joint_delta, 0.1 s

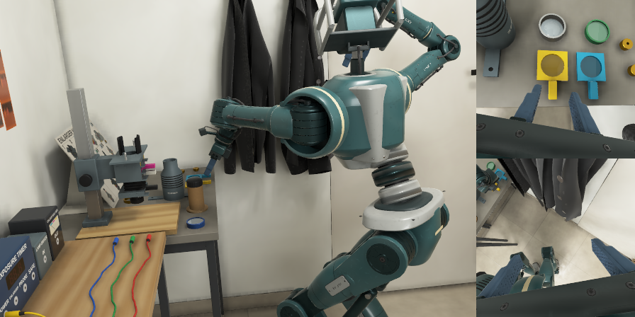R joints 45 118 25 127 -38 105 -134, 190 -299 422, 42 1 -91, 1 -100 -1, 110. L joints 91 -3 -112 55 -107 74 -83, 627 27 53, 42 27 -87, 54 -84 0, 45. Torso joints 262. Base. Camera -567 1197 562, 64 -72 -27, -76 -65 -7

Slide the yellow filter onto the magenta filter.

L489494496485497495504500
